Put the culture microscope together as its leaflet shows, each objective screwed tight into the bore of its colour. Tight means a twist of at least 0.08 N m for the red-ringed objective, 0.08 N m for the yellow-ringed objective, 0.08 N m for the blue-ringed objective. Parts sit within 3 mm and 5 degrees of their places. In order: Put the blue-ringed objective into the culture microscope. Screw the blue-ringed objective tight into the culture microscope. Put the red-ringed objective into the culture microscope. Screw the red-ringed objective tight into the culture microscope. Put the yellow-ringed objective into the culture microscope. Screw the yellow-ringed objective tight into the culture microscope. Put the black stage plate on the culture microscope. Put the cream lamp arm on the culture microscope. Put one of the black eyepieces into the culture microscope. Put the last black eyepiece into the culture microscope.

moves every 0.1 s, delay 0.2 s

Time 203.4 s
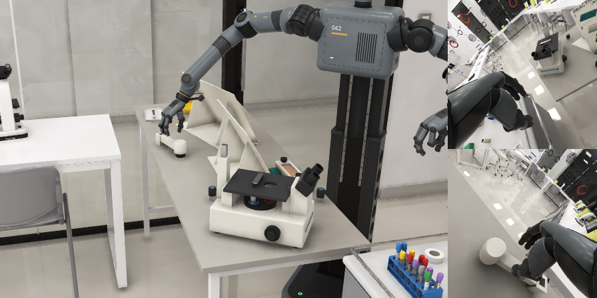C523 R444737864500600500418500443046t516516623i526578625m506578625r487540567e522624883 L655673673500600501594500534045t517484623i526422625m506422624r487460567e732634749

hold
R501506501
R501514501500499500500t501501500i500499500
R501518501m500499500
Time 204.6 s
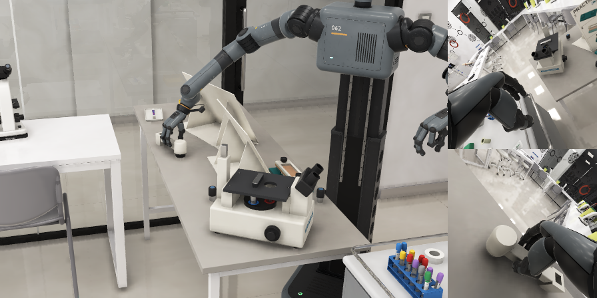C523 R445750864500600500419500442031t517524623i526571624m506572624r487540566e525639879 L655673673500600501594500534045t517484623i526422625m506422624r487460567e732634749

Rt501507498i500496499m500497499r500500497
Rt502520494i499490497m500491497r500500497
Rt503530488i499483495m500486495r500500497
Rt503530488m500486495r500500497
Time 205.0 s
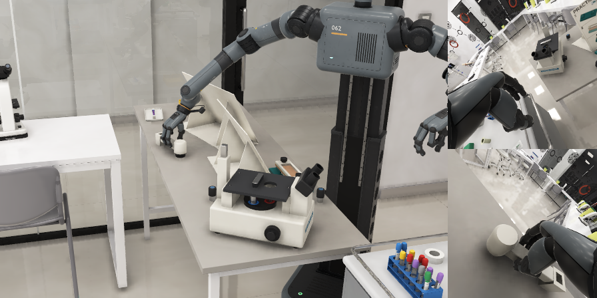C523 R445751864500600500419500442025t517528623i526569624m506569623r487540563e525639879 L655673673500600501594500534045t517484623i526422625m506422624r487460567e732634749

Rt504532487i498481495m500484495
Rr500500497
Rm500484494
Rr500501498
hold
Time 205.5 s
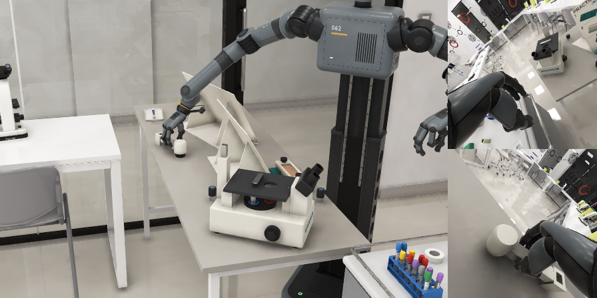C523 R445750864500600500419500442024t517528623i525568624m506568624r487540559e525639879 L655673673500600500594500534045t517484623i526422625m506422624r487460567e732634749

hold
Rr500501499
hold
hold
R500501500
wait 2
R500498500 L492505509500502500500
R500493500500499500500 L484510519500505500500
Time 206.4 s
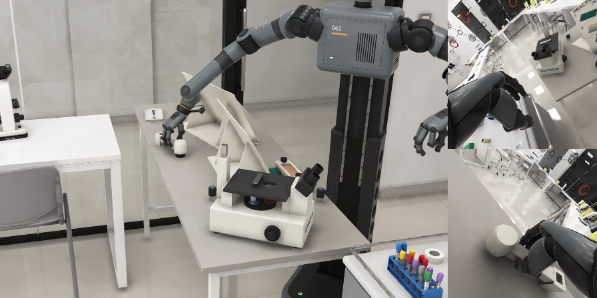C523 R445750864500600500419500442024t517528623i525568625m506568624r487542557e525639879 L655673673500600501594500534045t517484623i526422625m506422624r487460567e732634749

R499483497 L476515529500507500500
R500475492500497500500 L472518535499508500500
R504470477500492500500 L470521537500509500500
R507471463500487500500 L470521537500509501500
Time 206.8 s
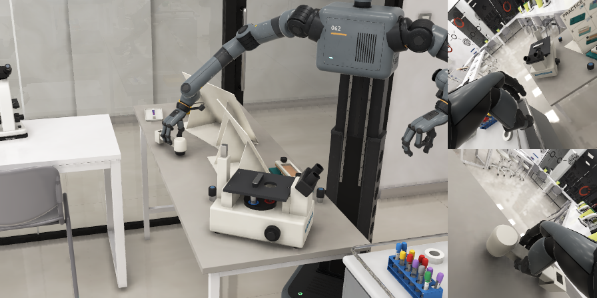C523 R445743862500600500421500439024t517528623i525568625m506568624r487542557e524633882 L644681686500600500597500524045t517484623i526422625m506422624r487460567e732637751

R507476455500483499500 L469522536500509501500
R506482455500482499500e487485491 L469522536500509500500
R505484455500482499500e488490490 L468522536500510500500
R505486457500482499500e490495490 L469522537500510501500
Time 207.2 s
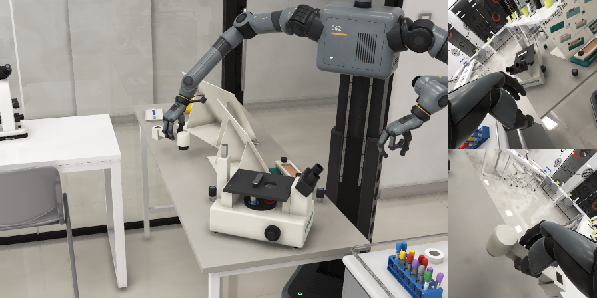C523 R448734843501600500438501421024t517528623i525568625m506568624r487542557e520622881 L631690702500600500600500510045t517484623i526422625m506422624r487460567e730641751

R506485455500482499500e490497489 L470522537500509501500
R506484452499483499500e488497486 L471523536500509501500
R506484450499486500500 L470524536500509501500
R505483449500490500500 L470525536500509500500
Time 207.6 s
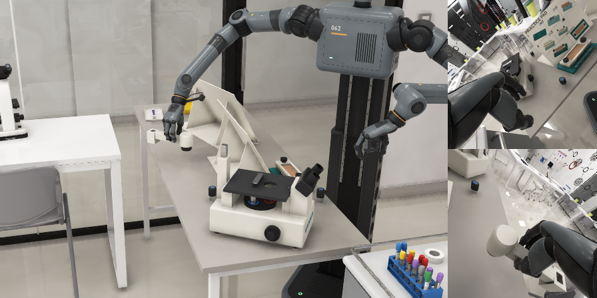C523 R450729826502600500458501409024t517528623i525568625m506568624r487542557e515620876 L619699716500600500600500497045t517484623i526422625m506422624r487460567e724650750

R505482449500494500500 L470525535500509500500
R505481450 L471526535500509501500
R505480451500499500500 L472527535499509501500
R505477452 L473529534499509500500e474523507
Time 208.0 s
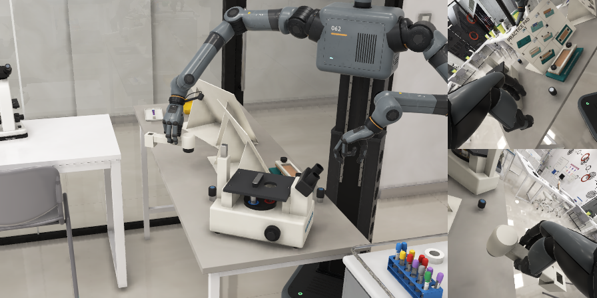C523 R452720801502600501468501405024t517528623i525568625m506568624r487542557e509615868 L605713734500600500598500482045t517484623i526422625m506422624r487460567e714660750

R506474454 L473530532500510500500e473521507
R507472456 L474532531500509501500
R509467459 L478536527500509501500
R512464464 L484537520500508501500
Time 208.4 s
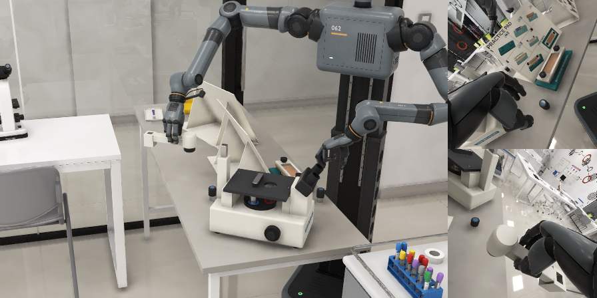C523 R454711783502600501468501405024t517528623i525568625m506568624r487542557e505608860 L594725746500600500595500470045t517484623i526422625m506422624r487460567e703669753

R517461468 L491530511500505501500
R522459471 L497520505
R526460474 L501509502
R530462475 L502503500500500500500
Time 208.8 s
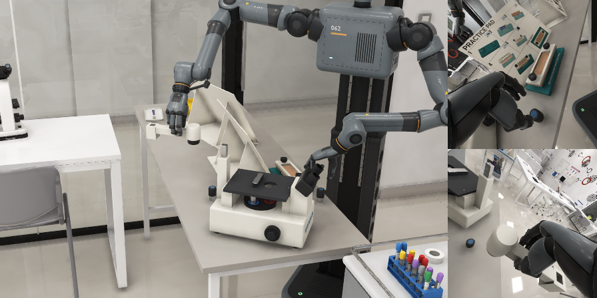C523 R460695769502600501468501405024t517528623i525568625m506568624r487542557e505599857 L589738752500600500593500462045t517484623i526422625m506422624r487460567e696673754

R532466474
R534469472
R535472471
R535473470t505533486m500485494r500501499
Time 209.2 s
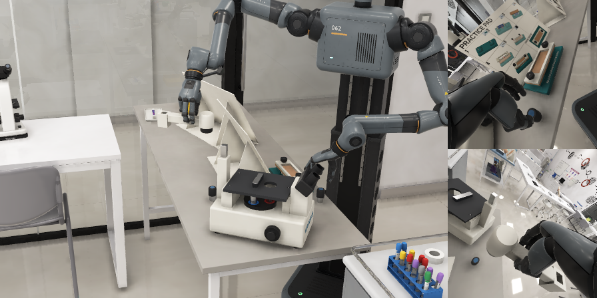C523 R476679756502600501468501405024t517528623i525568625m506568624r487542557e506592857 L590738752500600500593500462045t517484623i526422625m506422624r487460567e696673754

R535476468
R535478466
R536480465e489535484
R535482464e490536475 Le500500501
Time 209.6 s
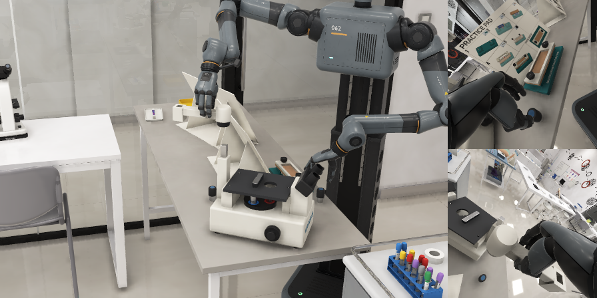C523 R491669742502600500468501405024t517528623i525568625m506568624r486543556e503600854 L590738752500600500593500462045t517484623i526422625m506422624r487460567e696673754

R535485463e491536468
R536488463e493534463
R535488461
R535492460
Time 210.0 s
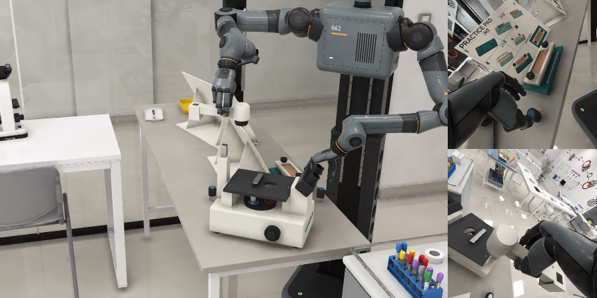C523 R505663725502600501468501405024t517528623i525568625m506568624r486543556e499615841 L590738752500600500593500462045t517484623i526422625m506422624r487460567e696673754

R534497460
R533504462
R527515467
R521523474
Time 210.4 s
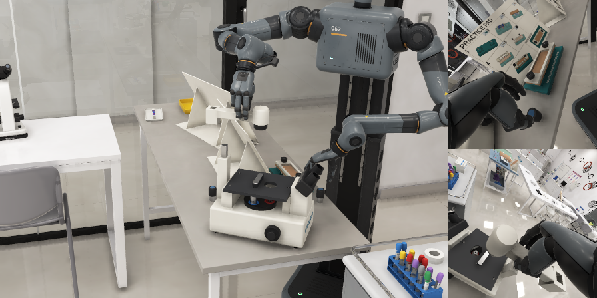C523 R518663710502600501468501405024t517528623i525568625m506568624r486543556e500626820 L590738752500600500593500462045t517484623i526422625m506422624r487460567e696673754

R512522486
R503515497
R499508502
R499503502
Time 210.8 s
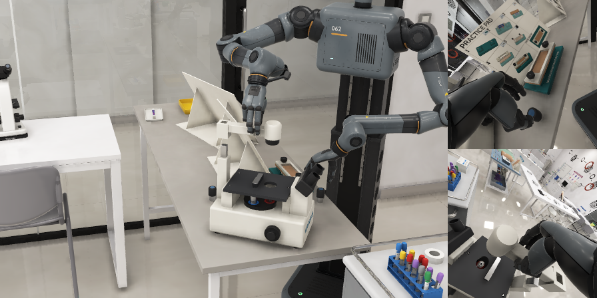C523 R524672703502600501468501405024t517528623i525568625m506568624r486543556e504633812 L590738751500600500593500462045t517484623i526422625m506422624r487460567e696673754

hold
hold
hold
hold
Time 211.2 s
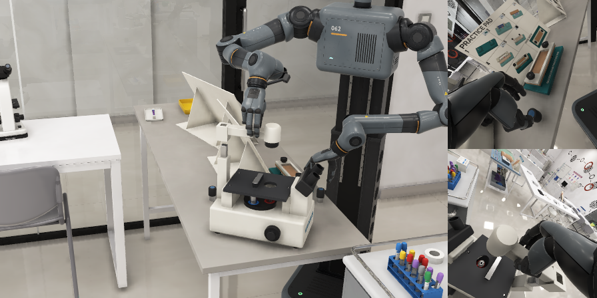C523 R524672703502600500468501405024t517528623i525568625m506568624r486543556e504633813 L590738752500600500593500462045t517484623i526422625m506422624r487460567e696673754

R501503501500501501500
R503507501500501502500
R505510501500500504500
R506510501500500505500
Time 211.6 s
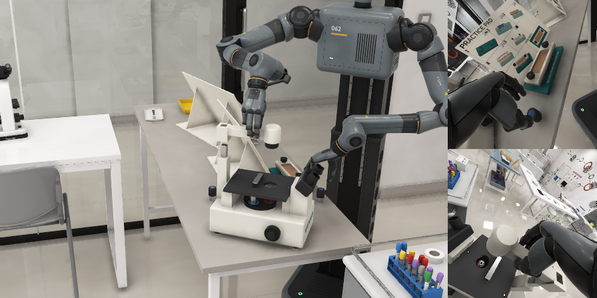C523 R524674703501600500467500405024t517528623i525568625m506568624r486543556e504634813 L590738752500600500593500462045t517484623i526422625m506422624r487460567e696673754

R505509500501500504500
R504509500501500504500
R503509499501500505500
R504511500502500506500
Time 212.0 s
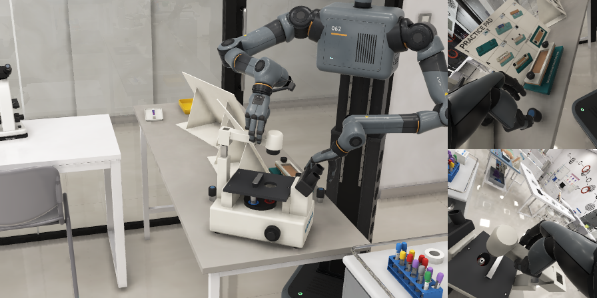C523 R526678703494600501468499405024t517528623i525568625m506568624r486543556e505636811 L590738752500600500593500462045t517484623i526422625m506422624r487460567e696673754

R503507500
R502505500
R500502499
R499500498
